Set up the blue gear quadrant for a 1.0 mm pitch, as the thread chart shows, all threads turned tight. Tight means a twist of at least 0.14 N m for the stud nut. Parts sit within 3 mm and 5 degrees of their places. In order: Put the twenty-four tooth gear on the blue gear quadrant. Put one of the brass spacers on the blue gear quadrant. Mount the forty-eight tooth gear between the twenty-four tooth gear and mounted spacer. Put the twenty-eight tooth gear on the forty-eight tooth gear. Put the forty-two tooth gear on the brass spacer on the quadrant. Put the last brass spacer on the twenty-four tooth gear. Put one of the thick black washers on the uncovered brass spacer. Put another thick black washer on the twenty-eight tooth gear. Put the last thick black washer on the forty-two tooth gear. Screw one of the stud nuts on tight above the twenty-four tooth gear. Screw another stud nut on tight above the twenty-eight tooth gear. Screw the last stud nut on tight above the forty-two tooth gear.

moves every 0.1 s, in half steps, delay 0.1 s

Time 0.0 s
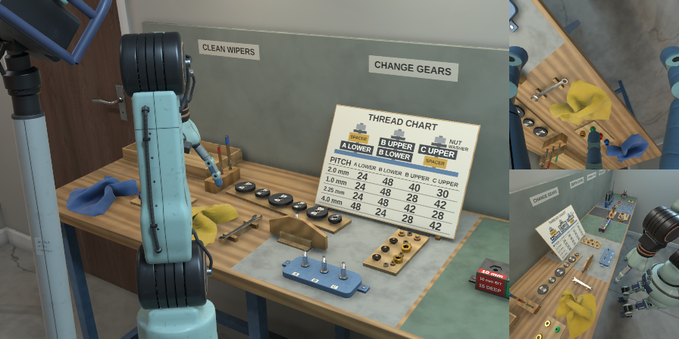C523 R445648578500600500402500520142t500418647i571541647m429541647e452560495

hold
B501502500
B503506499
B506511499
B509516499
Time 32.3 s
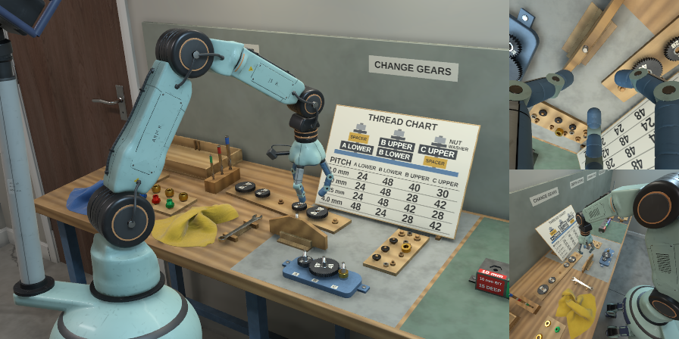C523 R518680625500600500546500589052t500466647i529517647m470517647e454577585

R487512597500492500500
R489520586500494500500
R491532576502496500500
R491542566502496500500
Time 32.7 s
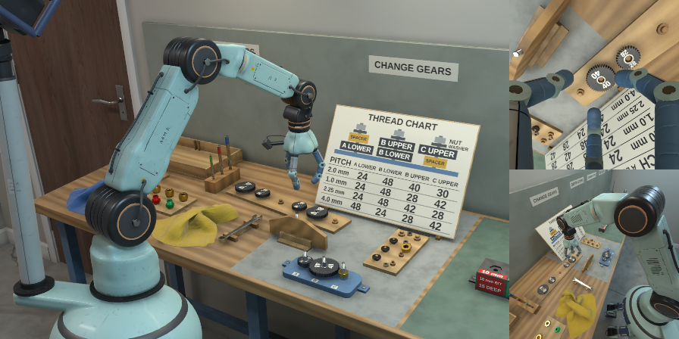C523 R516684646500600499542501591052t500466647i529517647m470517647e457585595

R492548549
R495552538
R497542524
R498526512
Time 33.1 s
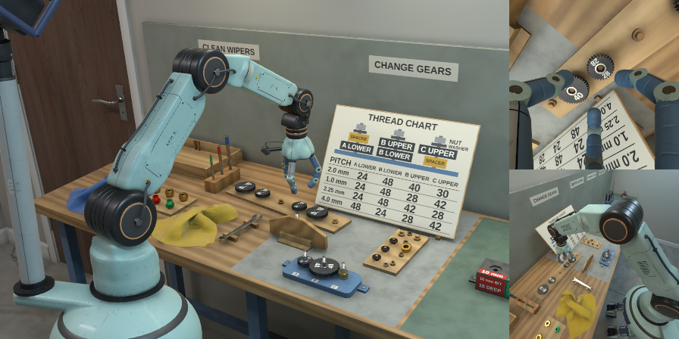C523 R514694656500600499540501591052t500466647i529517647m470517647e460592602

R499512504
hold
hold
hold
hold
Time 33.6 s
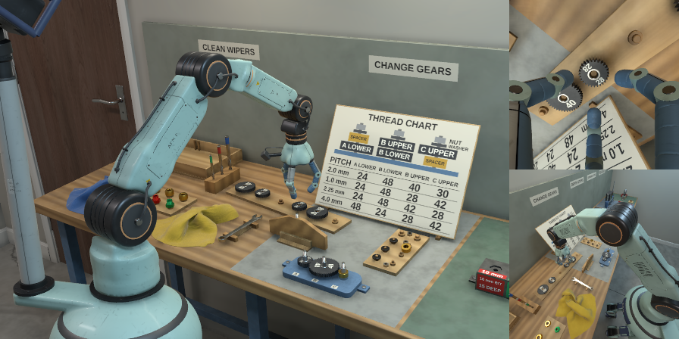C523 R514697657500600500540500591052t500466647i529517647m470517647e460593602

R502510500
R502520500
R502528500
R502532500
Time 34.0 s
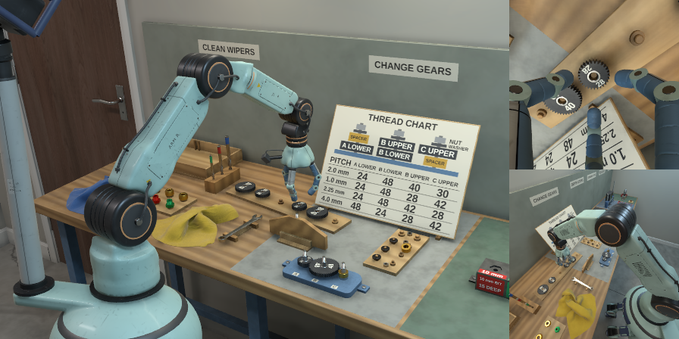C523 R514700657500600500541500591052t500466647i529517647m470517647e461595603

R502532500
R500528500
R500524500
R500520500t500505500i495497500m505497500
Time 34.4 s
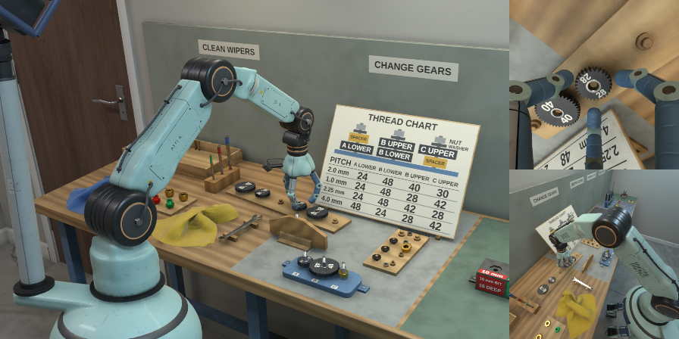C523 R515707657500600500540500591052t500466647i529517647m470517647e463598605

R500512500500502498500m509495500
Rt500505500m509495500
Rt500501500i495497500m505497500
Rt500504499i495497498m503498498
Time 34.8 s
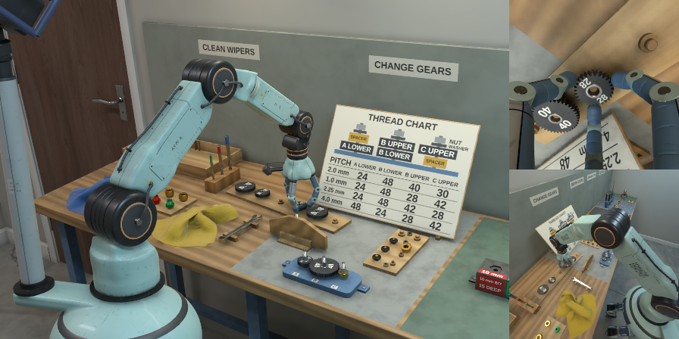C523 R515708657501600500541500591042t500470647i526515647m477514647e463598605

Rt500510496i487492494m511494494
Rt500517493i481489490m518489490
Rt500518493i480488490m520489490
Rm519489491
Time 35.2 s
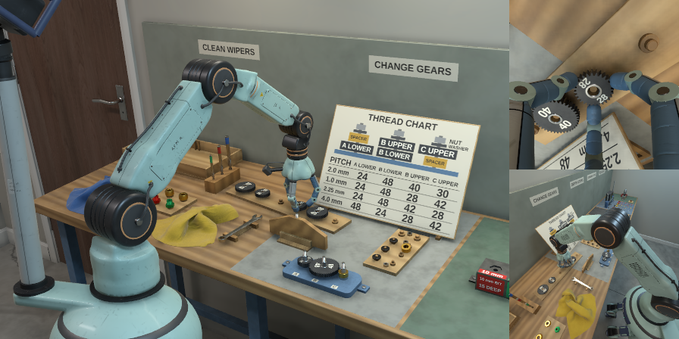C523 R515708657500600500541500591039t500472646i524514646m478513645e463598605

R500498500
R500490500i480487490
R500480500500498500500
R500468500
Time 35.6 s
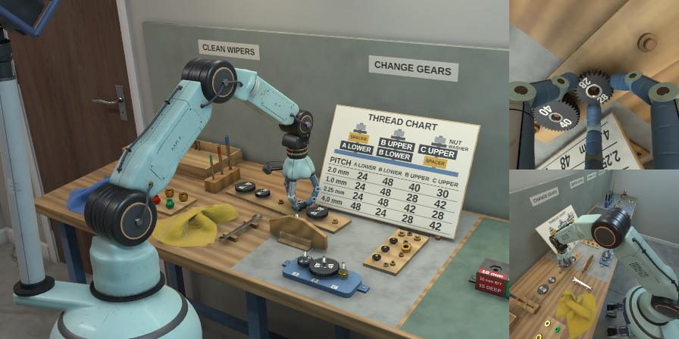C523 R515706657500600500541500591038t500472646i524514646m478512645e462597605

R500456498500496500500
R500442490500494502500
R502432482500492502500
R503434472500492500500
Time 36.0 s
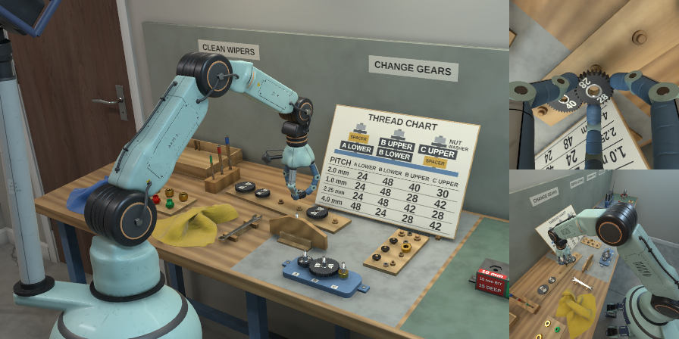C523 R515694655500600500537500593038t500472646i524514646m478512645e460591601

R505442462
R506456450500498500500
R508466438500498500500
R510476427t500516494i481486490m518490492
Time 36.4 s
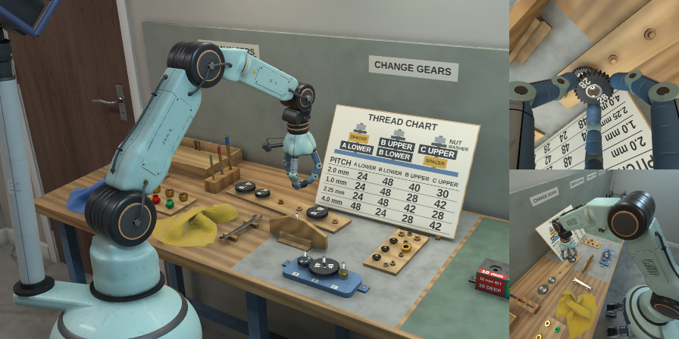C523 R516684644500600501534499594038t500472646i524514646m478512645e456583593

R512486417
R513494403
R514498389
R515500383
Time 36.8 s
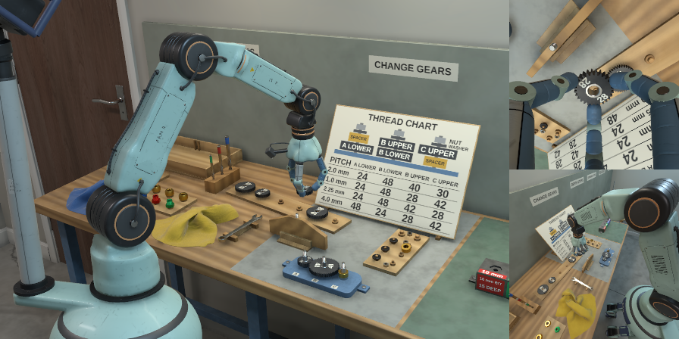C523 R519682623500600501534499594038t500472646i524514646m478513646e454576583

R516500379
R516500377498504502500
R516500377498506502500
R517504383498508500500
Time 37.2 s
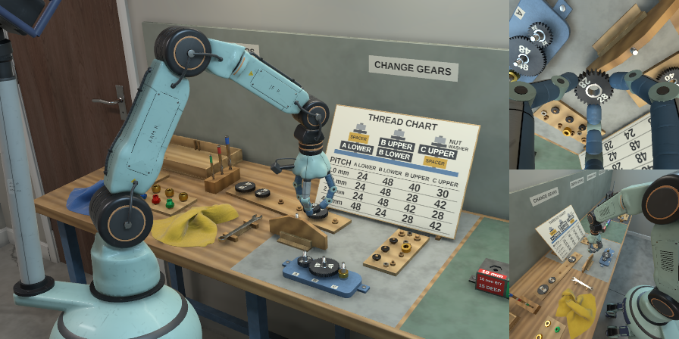C523 R522683596500600501536499593038t500472646i524514646m478513646e453572572

R515508391498508500500
R513514405498508500500
R510518429500508500500
R507518453
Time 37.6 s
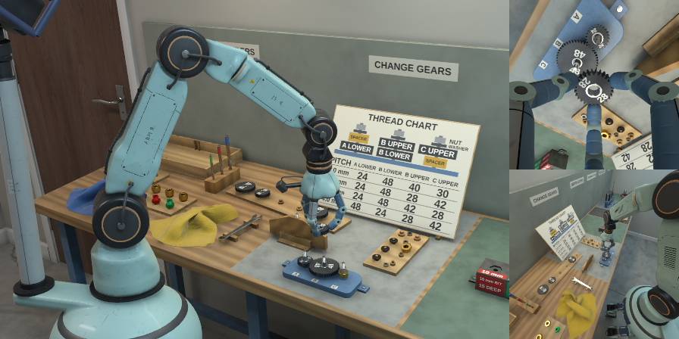C523 R524685575500600501542499591038t500472646i524514646m478513646e455571566

R505514474498502500500
R502508490
hold
hold
